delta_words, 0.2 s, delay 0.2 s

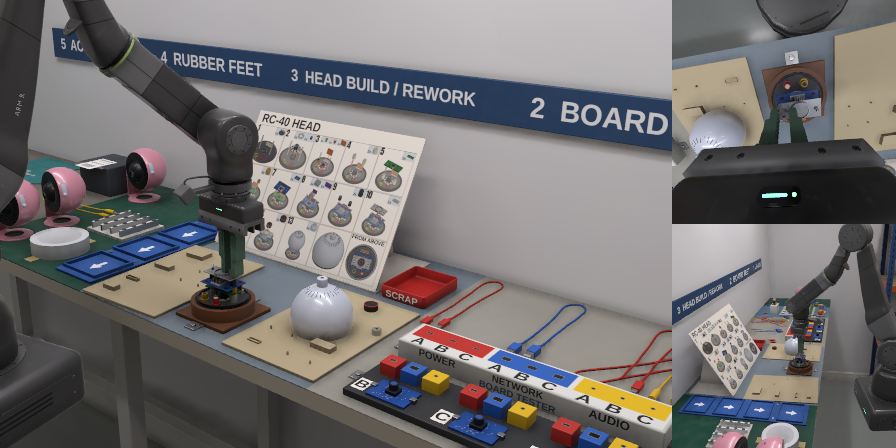R -166 503 1233, 0 100 0, -74 -1 67, 14. Base. Camera 596, 0 33 95, 100 -1 0

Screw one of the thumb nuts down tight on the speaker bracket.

R left 1 down 1 tipaway 0 open 15 B500500500
